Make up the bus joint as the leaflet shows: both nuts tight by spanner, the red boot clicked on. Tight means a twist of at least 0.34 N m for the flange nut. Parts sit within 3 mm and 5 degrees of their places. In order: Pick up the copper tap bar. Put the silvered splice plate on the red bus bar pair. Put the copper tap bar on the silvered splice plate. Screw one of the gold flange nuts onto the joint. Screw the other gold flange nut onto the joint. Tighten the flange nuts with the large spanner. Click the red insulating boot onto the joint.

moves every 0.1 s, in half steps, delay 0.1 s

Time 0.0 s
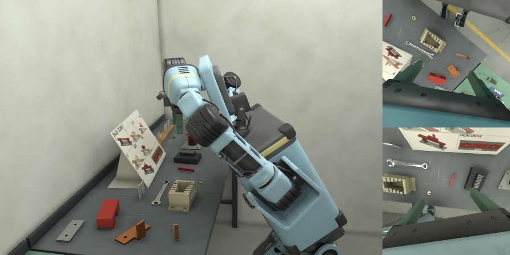C517 R482622648501600500485500599110e545581689 L485596556501600499515499401110e508574490

hold
R500494500 L500494500e490506501
R502482500e497492507 L502482500e479508505
R502466500e495480509 L502466502e485490506
R500454500500500502500e497468507 L502452502500500502500e501466508
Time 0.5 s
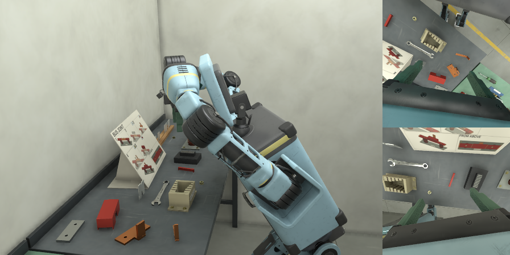C517 R482619648501600500485500599110e545580690 L486593556501600500515499401110e506575490

R502446502e500460502 L504444499e511454506
R502448500e500460502 L504450499e511456506
R500454500e500460502 L502456500e509458505
R500462500e502460502 L498462500e507460503
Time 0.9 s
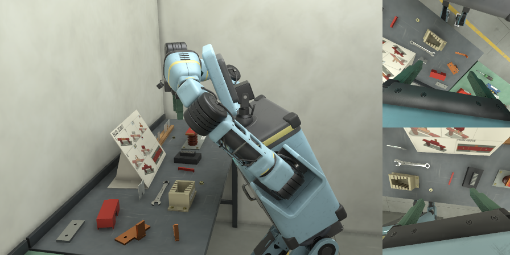C517 R482608648500600500485500599110e545572690 L486582556500600500515500401110e508566492

R500462500e502458502 L498462500e507460503
R500462500e502456502 L500464500e506460501
R498464500e500456502 L500464500e506460501
R498470498e498456502 L496472499e504464499
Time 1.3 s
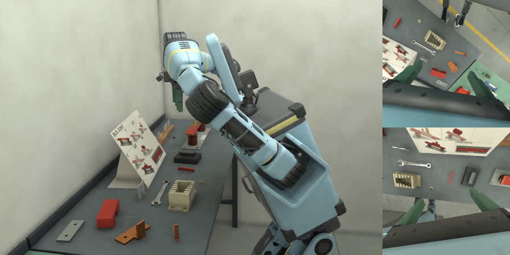C517 R482600648500600500485499599110e545563690 L486574556500600500515500401110e509558492

R496486499500500498500e496468503 L494488499500500498500e500476498
R496500501e494486503 L494500499
hold
R500500500
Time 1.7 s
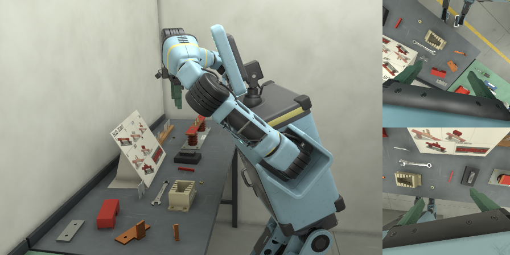C517 R482598648501600500485500599110e544557691 L485572556501600499515499401110e509552492

hold
L502498500
hold
R500500502498500500500
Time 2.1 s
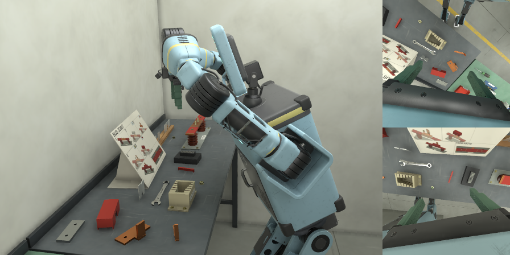C517 R482598648501600500485500599110e544557691 L485572556501600500515499401110e509552492

R503502506496498499500
R506508511495498497500
R506512515493498497500e508520513
R509516519489496496500e511524517
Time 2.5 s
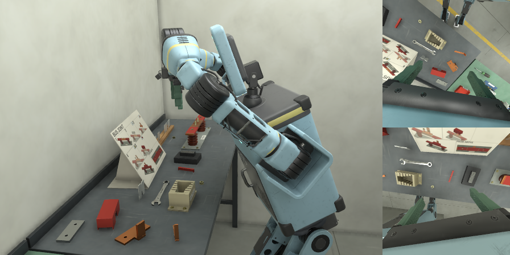C517 R482599649502600498484503599110e544559693 L485572556501600500515499401110e509553492

R511518519487494494500e509534523
R511522521485492494500e508540527
R511530519483490492500e506548527
R511534517479486493500e504554528
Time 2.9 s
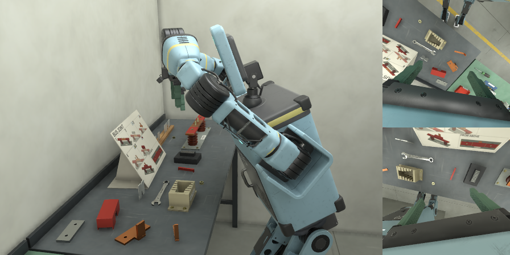C517 R485603654506599487480514597110e546566697 L485571556501600500515499401110e509553492

R506536515479486495500e504558528
R500532516482486501500e503556524
R494532515482486503500e497558521
R491534509482484505500
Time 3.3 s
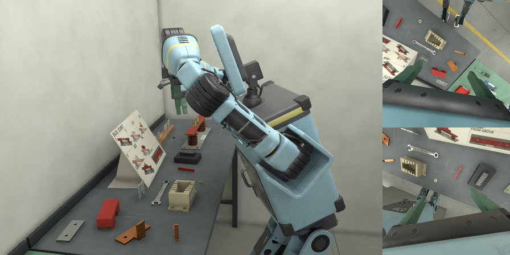C517 R486611657510596474470528591110e547578703 L485572556501600500515499401110e509553492

R488538504481480505500e488562516
R485540496481476505500e482562513
R482542486482474505500e471562508
R479540479483472507500e462562504
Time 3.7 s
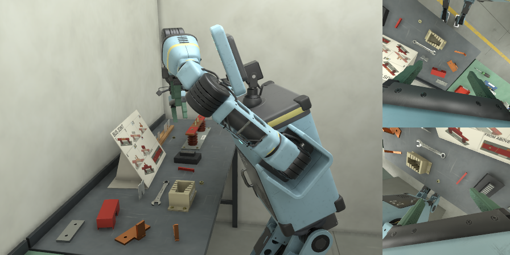C517 R483619657513591461456540580110e545591706 L485571556501600500515499401110e509553492

R476540471483468507500e456558500
R474536463485466508500
R473534455489464508500e442544490
R469528454492464511500e439538487
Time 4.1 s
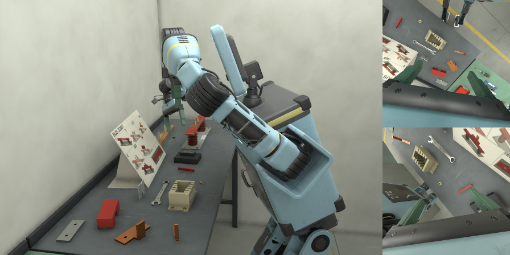C517 R478628650518587454436546562110e536603706 L485571556501600500515499401110e510552492

R463520457494466515500e445522484
R464516459498468516500e447514482
R462510459500470516500e444504478
R462510459502470516500e446498476
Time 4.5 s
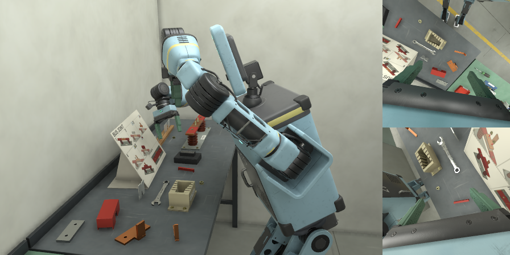C517 R470632641521588457418540542110e523609703 L485571556501600500515499401110e510552492

R464506459507468517500e446492474
R466500459509468519500e450482473
R468500462509470517500e451476471
R467492466511472517500e457470472
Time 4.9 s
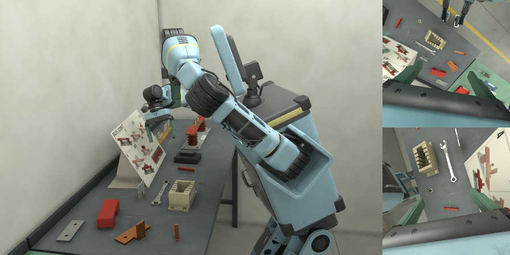C517 R462633632519592466406528522110e511607697 L485572556501600499515499401110e509553492

R469494470513474516500e461466471
R472492474514474516500e466466473
R474490477514476516500e470462472
R477490481514478514500e474464474
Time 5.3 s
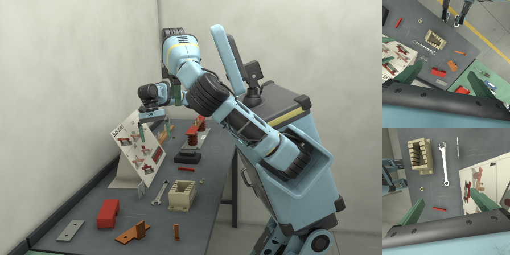C517 R456632626514597478401515505110e502600691 L485572556501600500515499401110e509552492

R478484485514480514500e481466479
R480488491514484512500e483466478
R481486493514486512500e485468480
R481484495514488510500e489468481
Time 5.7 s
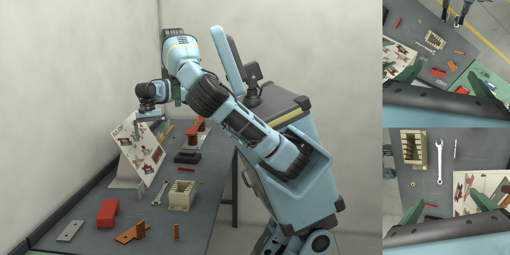C517 R451629623507599490401506492110e498593686 L485572556501600500515499401110e509553492

R485490496511490508500e492472485 Le502496498
R490490497509492507500e499476490
R492494499507492505500e497484490
R494492501505494503500e497488492
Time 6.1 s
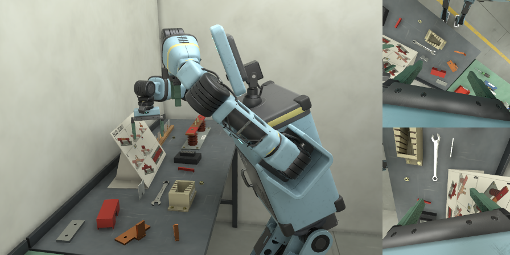C517 R448627622502600498401501485110e496587682 L485572556501600500515499401110e510552492

R496494501
R498500500502500502500
hold
hold
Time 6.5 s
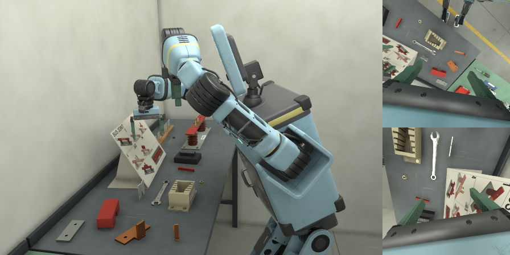C517 R448626622500600500401500483110e496585681 L485572556501600499515499401110e510552492

hold
L497510494500486500500e505496491
L490524489500468500500e511492480
L485538482500452500500e508496473
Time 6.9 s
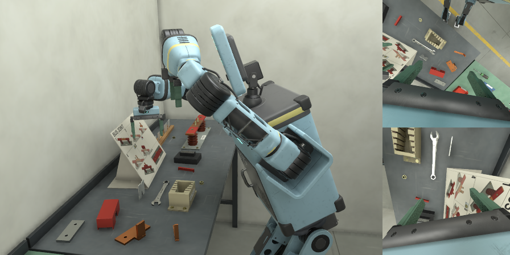C517 R448626622500600500401500483110e496585681 L485573555501600499522499402110e510552491

L483546478500440500500e504502469
L478554475500432500500e501508465
L476556475500430500492e503508467
L478558475502428500500e504506469
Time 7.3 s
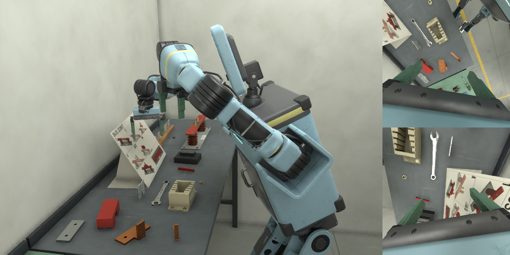C517 R447626622500600500401500483110e496585681 L480583550501600499563499422109e511552484

L478556475502428500489
L478556475500428500500
L478556475500428500490
L478556475500426500500
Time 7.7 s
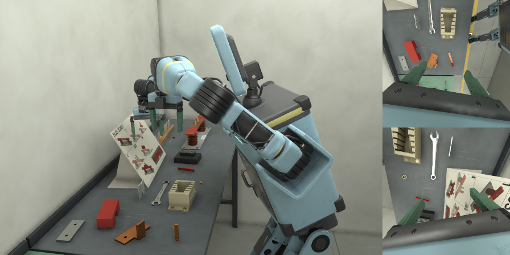C517 R448626622500600500401500483110e496585681 L476596545501600500594499465084e512554478

L478556473500426500490e505502481
L478556473500428500500e508500483
L478556475500428502490e504502487
L478558475500428500500e501504490
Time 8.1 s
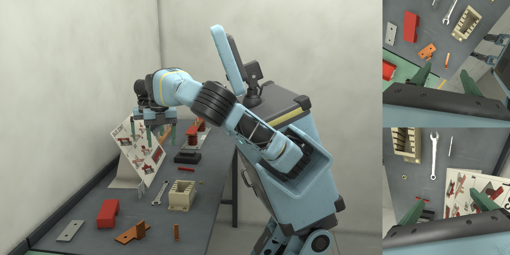C517 R448626622500600500401500483110e496585681 L471608539500600500598500519064e513555474

L476556475500428500489
L478556475500428500500
L478558473500428500490
L478556473500426500500
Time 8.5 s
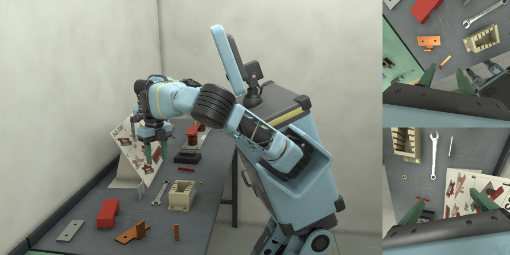C517 R447626622500600500401500483110e496585681 L466620534500600500575500567043e512556472

L478556475500426500496e490520489
L478558475500428500500
L478558473500428500500
L478554475500428500500e486526488
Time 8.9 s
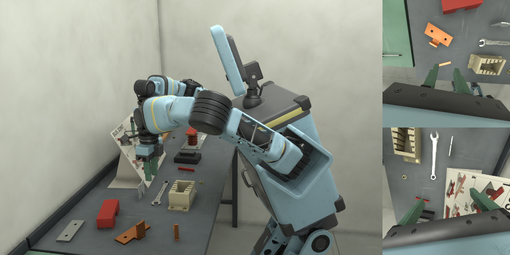C517 R447626622500600500401500483110e496586681 L461633528500600500530500596036e510560471

L478556475500426500500e484532486
L478558473500426500500e487522496
L478558473500428500500e488518502
L478556475500428500500e483532494
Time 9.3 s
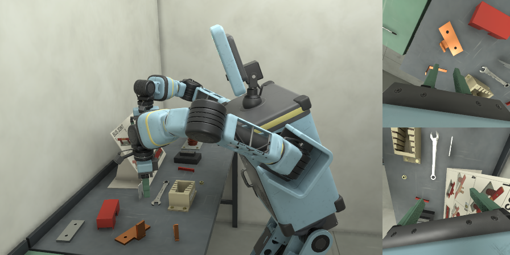C517 R447626622500600500401500483110e496585681 L456645523500600500476500597036e507565469

L478554475500428500500e485532492
L480550477500436502500e487528494
L483544480500444502500e488532490
L488532486500458500500e490530489
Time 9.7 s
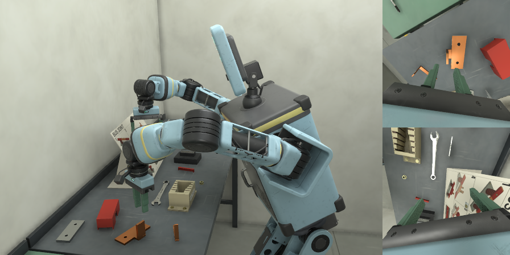C517 R447626622500600500401500483110e496585681 L452656518500600500432500574036e504571468

L491520491500472500500e494514499
L495510497500486500500
hold
hold
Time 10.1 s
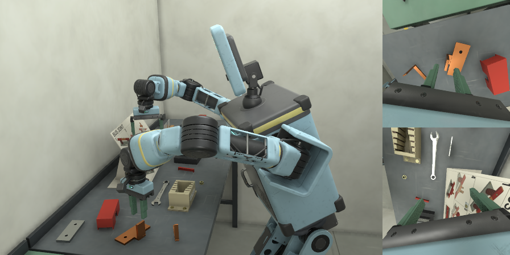C517 R448626622500600500401500483110e496585681 L450660516500600500420500560036e503575467

hold
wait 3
L501518504500500500484
L499536508
L499546506e488530500
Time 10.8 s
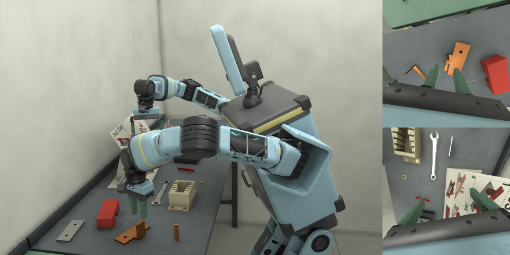C517 R448626622500600500401500483110e496585681 L450661516500600500420500560033e502576467

L500540500e487534494
L502534498e495530491
L500528500
L498522502
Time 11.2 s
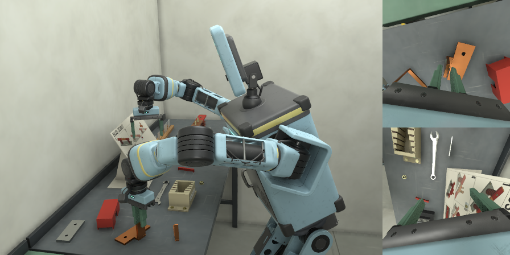C517 R447626622500600500401500483110e496586681 L451670517500600500420500560020e500582467

L500522502
L500512500
hold
hold
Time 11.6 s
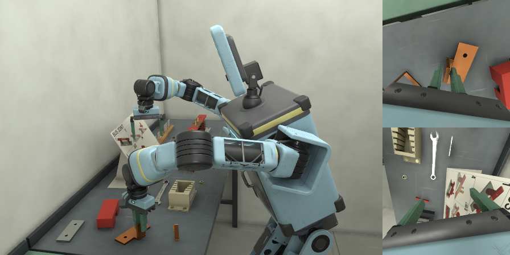C517 R447626622500600500401500483110e496586681 L450674517500600500420500560020e499585467

hold
hold
L500500500500500500480
hold
hold
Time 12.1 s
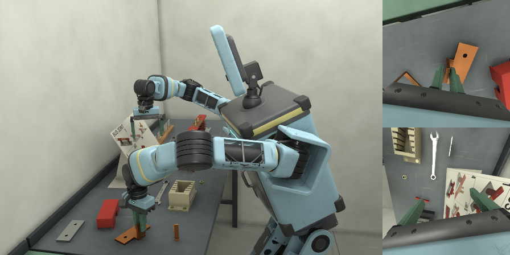C517 R447626622500600500401500483110e496586681 L450674517500600500420500560009e499584467

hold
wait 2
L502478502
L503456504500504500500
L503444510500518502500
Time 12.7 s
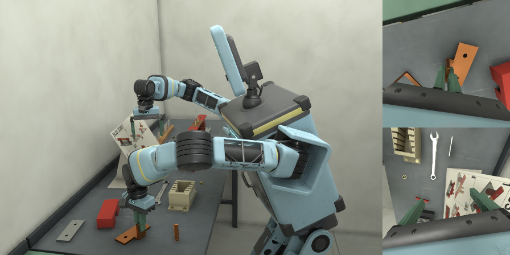C517 R447626622500600500401500483110e496586681 L451673517501600500420501560008e499584467

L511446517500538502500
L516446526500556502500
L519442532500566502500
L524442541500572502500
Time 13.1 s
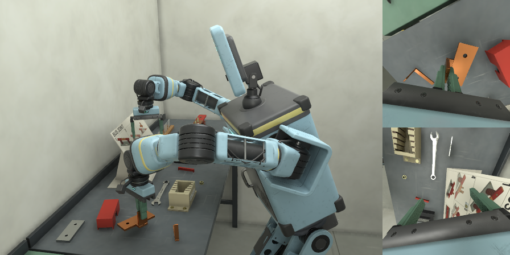C517 R447626622500600500401500483110e496585681 L453662520500600499438501579008e501579467

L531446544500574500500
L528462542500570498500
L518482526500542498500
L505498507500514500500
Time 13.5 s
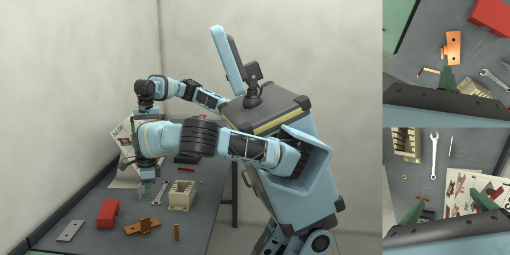C517 R448626622500600500401500483110e496585681 L458651529500600499487500599000e502576468

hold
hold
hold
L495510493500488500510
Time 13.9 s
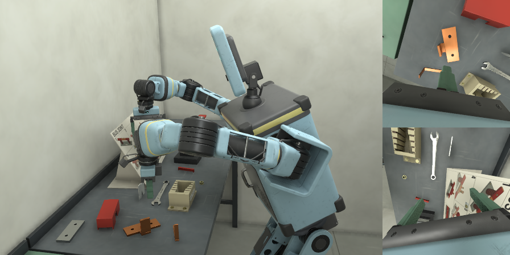C517 R447626622500600500401500483110e496586681 L459651530499600499493500600000e502576468

L489520483500476500524
L482530476500464500500
L480536473502458500521
L482534476502460500500
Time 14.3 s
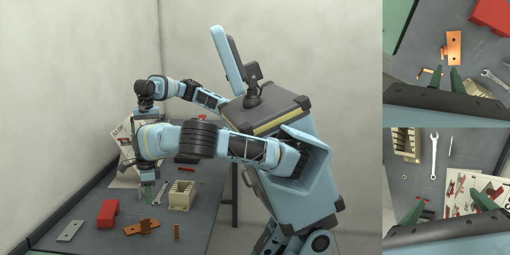C517 R448626622500600500401500483110e496586681 L457654527500600499477501597024e501577467

L487532480500466498500
L490530487500480500500
L495528495
L500516498
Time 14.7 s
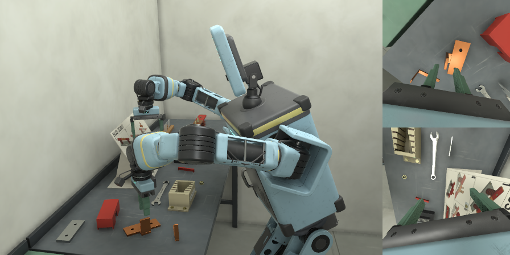C517 R447626622500600500401500483110e496586681 L454661523500600500455500589036e501581466

hold
hold
hold
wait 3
L500510502500498500484
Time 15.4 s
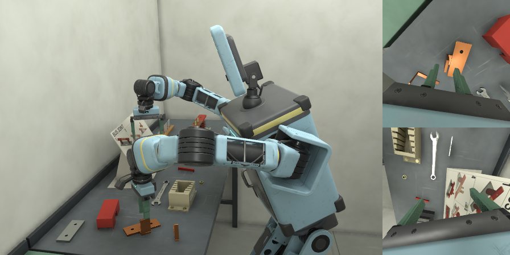C517 R447626622500600500401500483110e496586681 L454663523500600500455500589036e500582466

L500520502500496500500
L500530502
L500532500
L500532500
